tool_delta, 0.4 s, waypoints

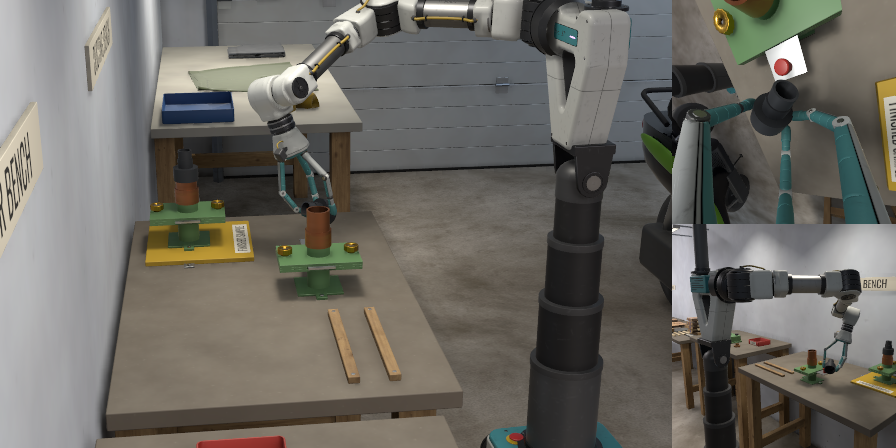R -46 770 2275, 35 94 -3, -69 28 66, 43, tips 0 -53 201, 12 9 199, -11 10 199. Camera 1707, 0 33 94, 100 0 0

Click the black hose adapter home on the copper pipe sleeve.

R540440441514551459485t500531496i492479494m508478493
